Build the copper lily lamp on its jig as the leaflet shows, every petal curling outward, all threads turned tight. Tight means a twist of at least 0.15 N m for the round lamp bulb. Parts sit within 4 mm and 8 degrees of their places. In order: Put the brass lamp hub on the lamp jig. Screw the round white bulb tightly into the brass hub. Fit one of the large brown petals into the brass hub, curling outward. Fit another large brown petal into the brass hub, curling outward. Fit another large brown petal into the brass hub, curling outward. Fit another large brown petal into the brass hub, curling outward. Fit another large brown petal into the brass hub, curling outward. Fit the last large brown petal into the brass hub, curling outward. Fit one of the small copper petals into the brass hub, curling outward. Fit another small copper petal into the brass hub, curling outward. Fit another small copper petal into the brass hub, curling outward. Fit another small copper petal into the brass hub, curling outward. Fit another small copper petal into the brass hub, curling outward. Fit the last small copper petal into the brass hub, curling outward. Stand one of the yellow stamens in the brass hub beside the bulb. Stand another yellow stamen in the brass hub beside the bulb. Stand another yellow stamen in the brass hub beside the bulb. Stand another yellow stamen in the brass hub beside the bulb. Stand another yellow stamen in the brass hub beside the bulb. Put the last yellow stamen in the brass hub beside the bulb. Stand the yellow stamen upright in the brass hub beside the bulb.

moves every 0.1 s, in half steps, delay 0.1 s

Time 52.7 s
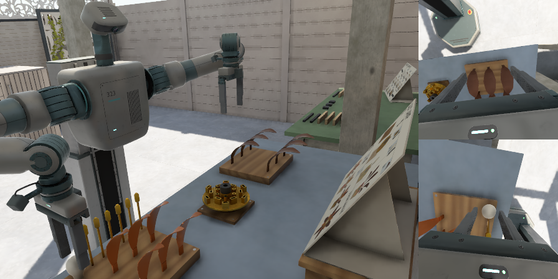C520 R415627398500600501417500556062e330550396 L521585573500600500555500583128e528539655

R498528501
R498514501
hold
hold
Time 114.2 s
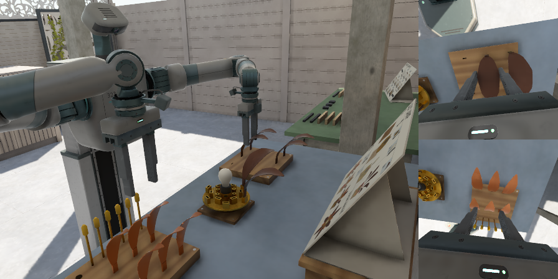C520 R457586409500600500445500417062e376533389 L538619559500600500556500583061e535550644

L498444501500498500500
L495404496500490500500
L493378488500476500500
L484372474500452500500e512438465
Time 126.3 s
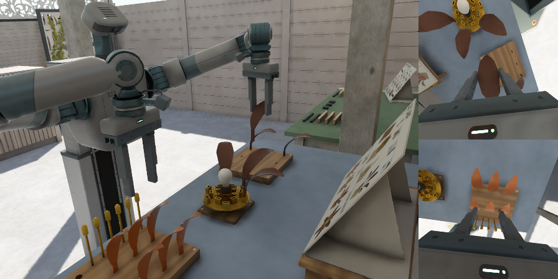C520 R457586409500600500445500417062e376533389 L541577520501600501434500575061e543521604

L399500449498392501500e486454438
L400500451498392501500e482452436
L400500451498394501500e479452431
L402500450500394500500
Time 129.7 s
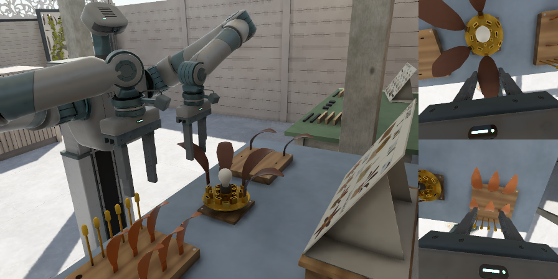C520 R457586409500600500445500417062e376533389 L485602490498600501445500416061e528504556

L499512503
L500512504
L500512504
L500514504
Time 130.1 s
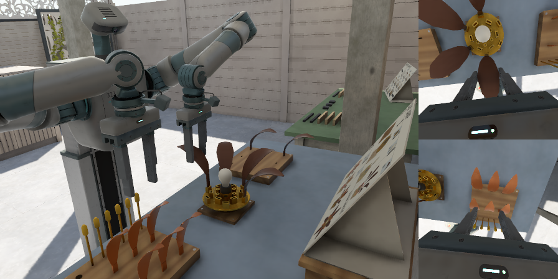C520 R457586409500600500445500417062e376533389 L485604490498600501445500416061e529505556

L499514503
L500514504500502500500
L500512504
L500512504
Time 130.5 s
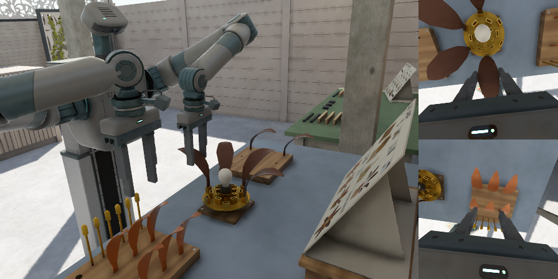C520 R457586409500600500445500417062e376533389 L485606490497600501445500417061e529506555

L500510504500502500500
L500508504
hold
L500502504
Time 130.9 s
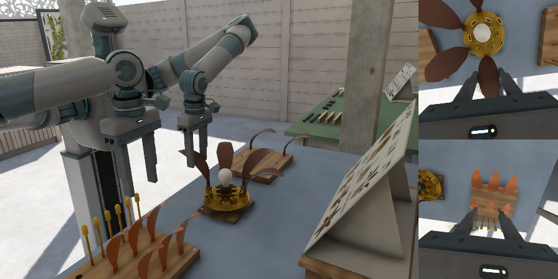C520 R457586409500600500445500417062e376533389 L485608490497600501444500417061e530508555

hold
hold
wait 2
L499500503500500500512
hold
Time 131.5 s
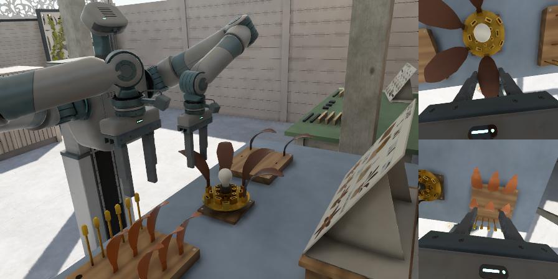C520 R457586409500600500445500417062e376533389 L485609490497600501444499417066e530508555

hold
L499498503
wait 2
L499472503
L501446506
L513412522
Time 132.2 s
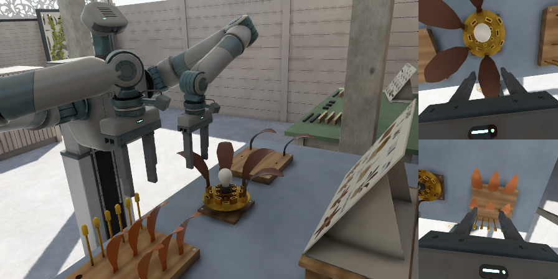C520 R457586409500600500445500417062e376533389 L485608490497600501444500417073e530508555

L529398543499500498500
L554410577e512462609
L575436604e523480635
L589468624e531504652
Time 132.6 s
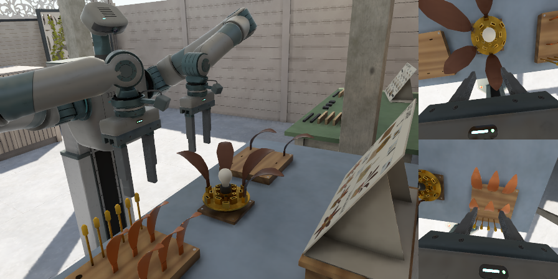C520 R457586409500600500445500417062e376532389 L489594496498600501444499417073e530501566

L596492631e532524658
L597506633502500499500
L597514633501500497500
L598518635
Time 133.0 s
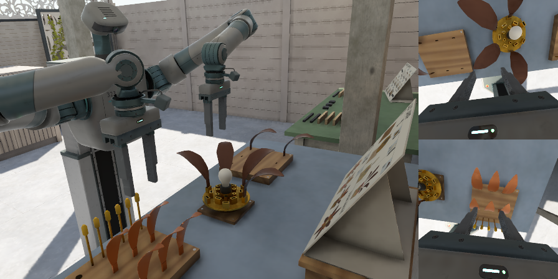C520 R457586409500600500445500417062e376532389 L505590516498600500444499417073e535503593

L598520635e501560661
L598520635e489562656
L598520635501500497500e480564648
L597522633e474572642
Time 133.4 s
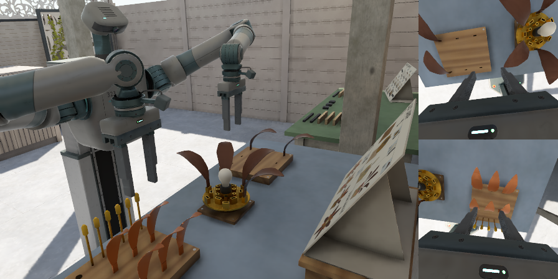C520 R457586409500600500445500417062e376533389 L521593537498600500444499417073e536512620

L597524633e467572635
L597528633501498497500e461574624
L596534631e458574612
L587550620e462572591
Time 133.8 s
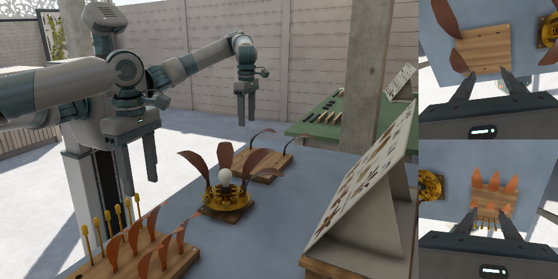C520 R457586409500600500445500417062e376533389 L537597558499600499444499417073e531524644

L575566604
L551582569
L527586537
L510576513
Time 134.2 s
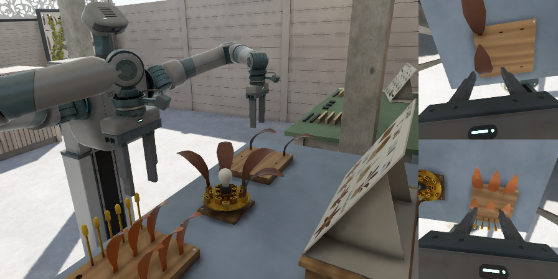C520 R457585409500600500445500417062e376533389 L549607576499600499444498417073e525536658

L502558503
L498534501
hold
L498504501
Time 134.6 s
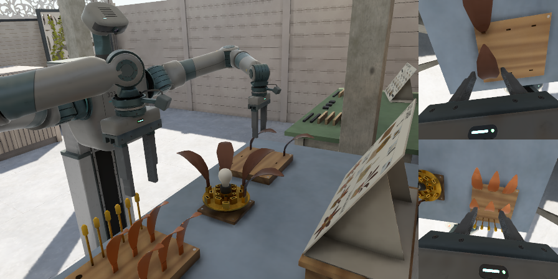C520 R457586409500600500445500417062e376533389 L551618577500600500444500417073e525540658

hold
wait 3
L497498499
L496496498
hold
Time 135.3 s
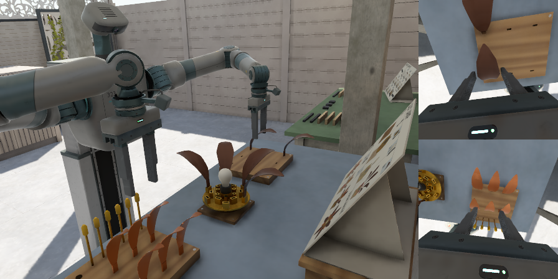C520 R457586409500600500445500417062e376533389 L551619577500600500444500417073e525540658

hold
L497498499
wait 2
L498498501500500500460
L498498501500500500460
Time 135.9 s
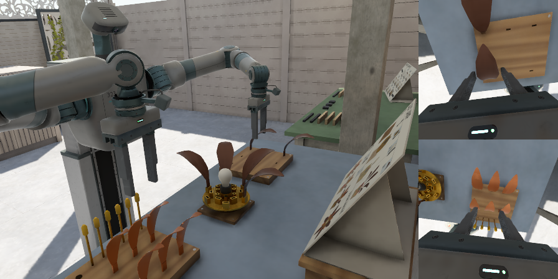C520 R457586409500600500445500417062e376533389 L550618577500600500444500417073e525540658

L498498501500500500460
L498498501500500500490
L498498501502500499490
L498498501502500499490
hold
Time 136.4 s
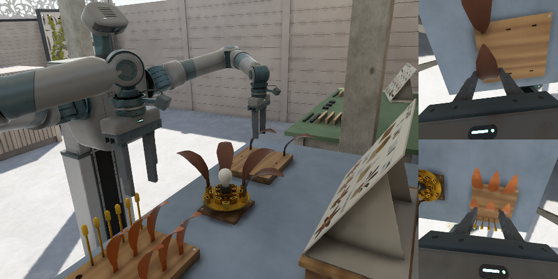C520 R457586409500600500445500417062e376533389 L550618577500600500445500417061e525540658

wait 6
L499498503
hold
hold
L498474501
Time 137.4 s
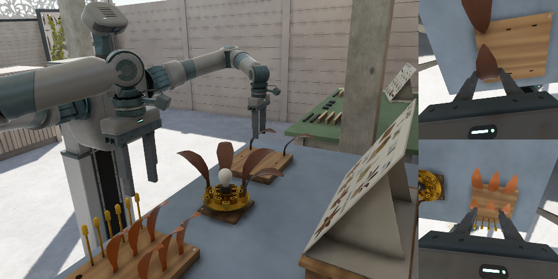C520 R457586409500600500445500417062e376533389 L551618577500600500445500417061e525540658

L498446501
L496406498500504500500
L491378494500508500500
L485358479502516499500
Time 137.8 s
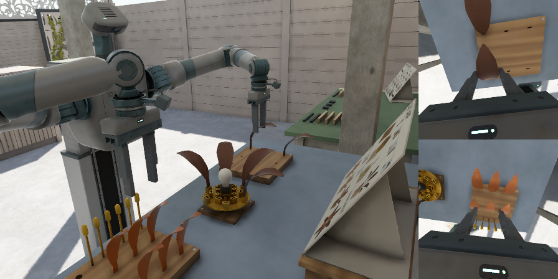C520 R457586409500600500445500417062e376533389 L551609577500600499444500417061e525538658

L475354462502524499500e511430463
L461364439500534500500
L449378419500544500500
L437402400500556500500
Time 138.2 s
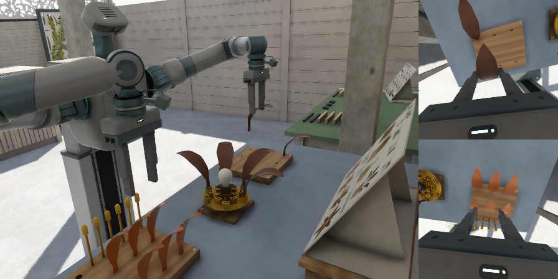C520 R457585409500600500445500417062e376533389 L547587570501600499433500426061e526529654

L430426388500564500500e531422400
L424450378500570500500e532430390
L421468373498572501500e531438381
L420480371498572501500e528448373
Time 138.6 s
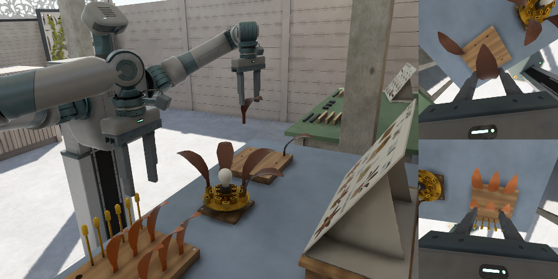C520 R457586409500600500445500417062e376532389 L536575552501600500411501455061e530516639

L419486369498572501500e525456368
L419488369498572501500e522462363
L419488369498572501500e517470359
L419490369497572502500e511476356
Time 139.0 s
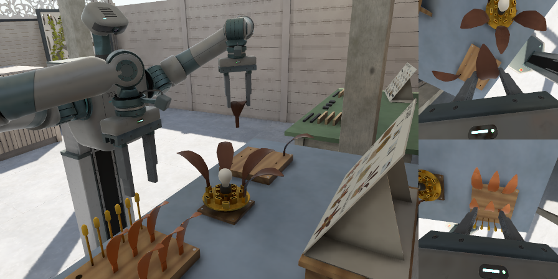C520 R457586409500600500445500417062e376533389 L523572530501600500400501494061e534507618

L419490369497572502500e505482354
L420490368497572502500e499488351
L419490369497572502500e493494350
L420492371498572501500e486500349
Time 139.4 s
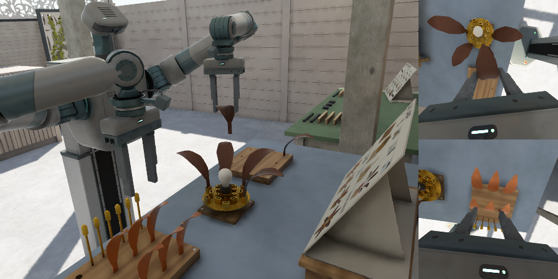C520 R457586409500600500445500417062e376532389 L510571509500600499406500534061e535503594

L420492371498572501500e479506349
L420498371498570501500e473512351
L420508371497568502500e467520352
L422530374496560500500
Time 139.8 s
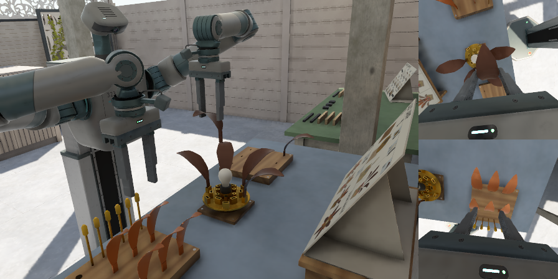C520 R457586409500600500445500417062e376532389 L497570487499600499427499569061e532503569

L427554383497552499500
L438582402497540499500
L453602426498528501500
L469608453498516501500
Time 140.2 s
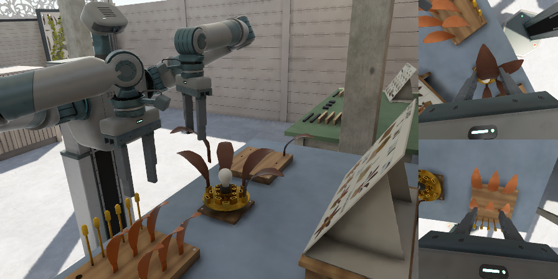C520 R457586409500600500445500417062e376532389 L486579468498600500450499587061e526508546

L486600476498508501500
L495578491497504499500
L497556499e505530490
L499532503
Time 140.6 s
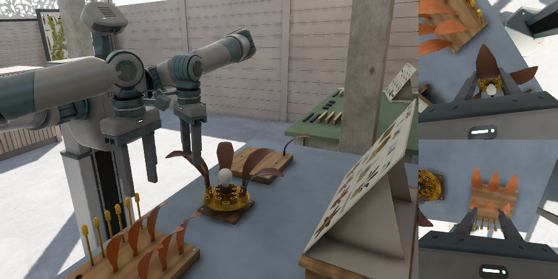C520 R457586409500600500445500417062e376532389 L483595463498600499455500589061e526519538

L499514503
hold
hold
hold
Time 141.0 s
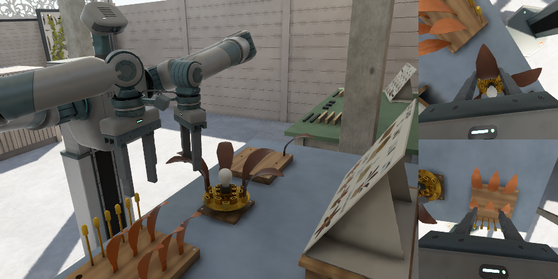C520 R457586409500600500445500417062e376532389 L483598463498600499455500589061e526520537

hold
hold
L500498504
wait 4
L500502504
L499508505
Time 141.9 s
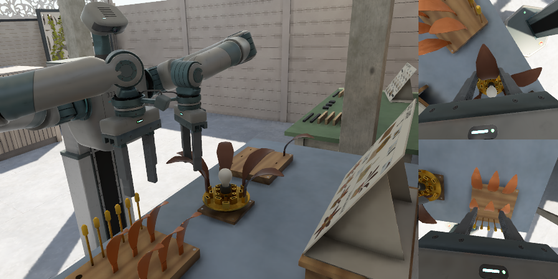C520 R457586409500600500445500417062e376532389 L483598463498600499455500589061e526520537

L499512505
L499512505
L500512504
L499512503
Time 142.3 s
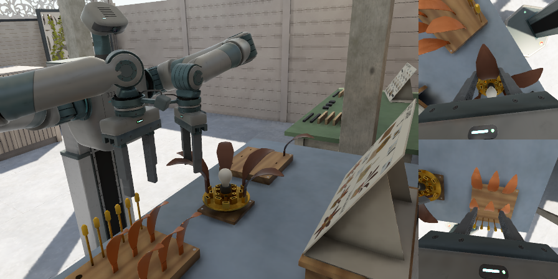C520 R457586409500600500445500417062e376532389 L483600464498600499455500589061e527521537

L499512503
L499512503
L499512503
L499510503
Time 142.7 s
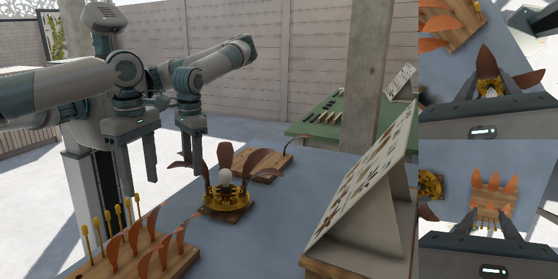C520 R457586409500600500445500417062e376532389 L483603464498600499455500589061e527523537

L499510503
L499512503
L499514505
L500514504
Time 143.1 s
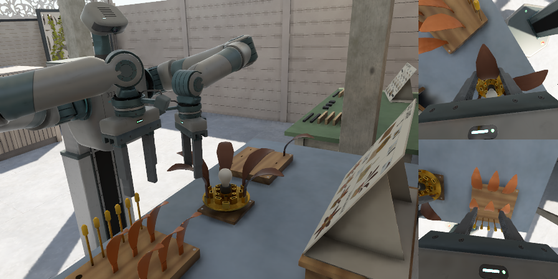C520 R457586409500600500445500417062e376532389 L483605463498600498455501589061e527524537

L500514504
L499512503
L498512504502500499500
L498510504
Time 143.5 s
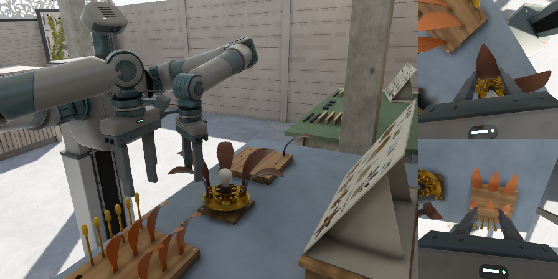C520 R457586409500600500445500417062e376532389 L483607464498600498455501589061e528525537

hold
hold
hold
L500500504500500500512
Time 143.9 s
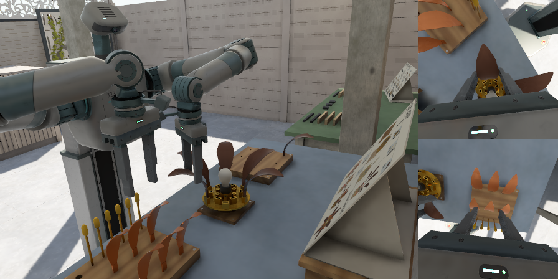C520 R457586409500600500445500417062e376532389 L483608464499600499455500589061e528526536

hold
hold
hold
L498474501
L503448505
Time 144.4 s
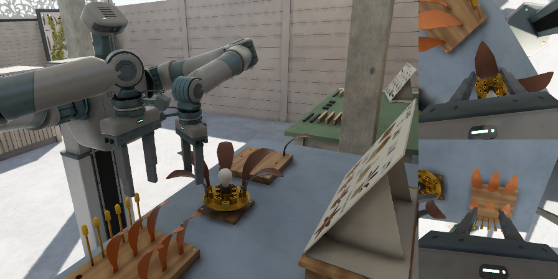C520 R457586409500600500445500417062e376532389 L483609464498600499455500589073e528526536

L520422521498496501500
L543416544500492500500e519454559
L572430569500480500500e534460587
L593452589500468500500e545472609
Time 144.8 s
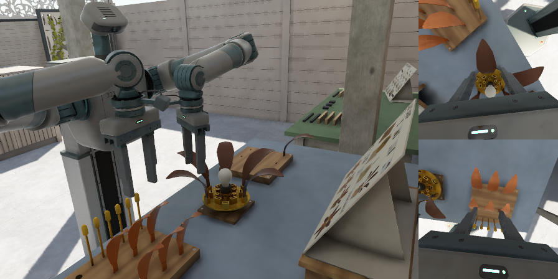C520 R457586409500600500445500417062e376532389 L486599466498600499454501589073e529521541

L608476601500452500500e547486621
L610490604500440500500e545494625
L609500603502430499500e538498622
L608504601502424499500e531500617
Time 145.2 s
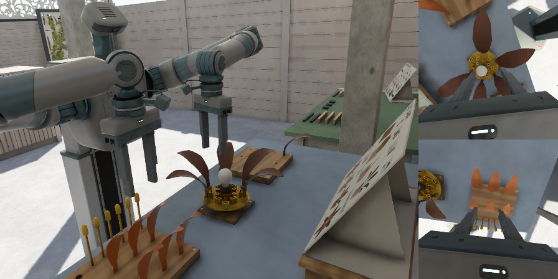C520 R457586409500600500445500417062e376533389 L502593481499600498435501576073e536517560

L607506599502420499500e524502614
L607506599502420499500e519502612
L605506600502420499500
L605508600503418501500
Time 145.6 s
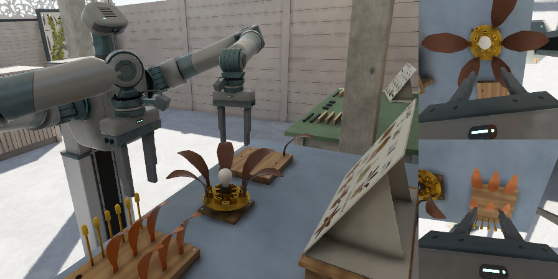C520 R457586409500600500445500417062e376533389 L520594496500600498409501541073e541516580

L605508600503418501500
L607508599502418499500
L607508599502420499500e499512594
L605508600502420499500e495512589
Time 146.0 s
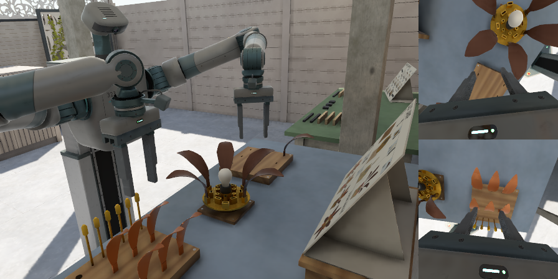C520 R457586409500600500445500417062e376533389 L537596512500600499400500495073e542519598

L605508600502420499500e494514583
L605508600502420499500e493516577
L608510601502422499500e491518571
L608512601502428499500
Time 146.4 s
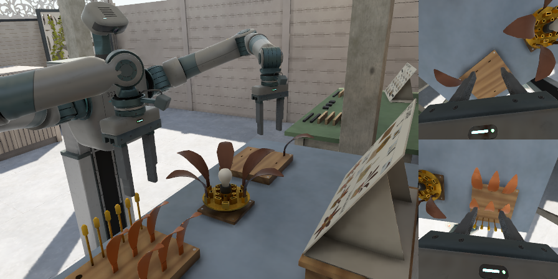C520 R457586409500600500445500417062e376532389 L555597528500600499413500451073e541521612

L609516603502438499500
L609524603502450499500
L599542594500466500500
L584562580499478498500e502538527
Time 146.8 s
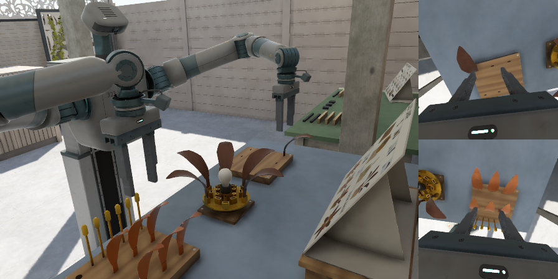C520 R457586409500600500445500417062e376533389 L573600545499600500436500423073e540525623

L554576551
L525582527501496497500
L508570509
L500554504
